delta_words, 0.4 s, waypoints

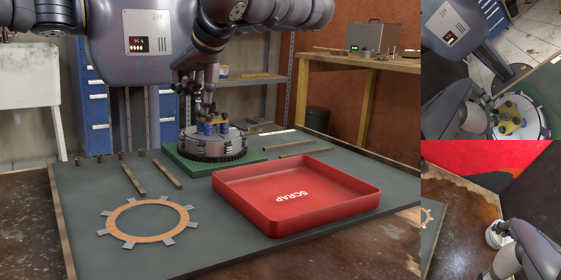R -342 -29 505, 0 100 0, 1 0 -100, 96, tips 15 -12 123, 21 106 124, 4 106 125, -13 107 122, -28 104 102. L -17 158 680, -1 100 0, 46 0 -89, 5, tips 15 -32 124, 16 -62 126, 7 -44 74, -10 -40 66, -22 -39 60. Camera 268, 1 31 95, 100 -2 0

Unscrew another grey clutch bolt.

R right 0 L right 1 down 2 cw 45 tipright 1 close 5t500495500i500505500m500500500r500500500l500499500
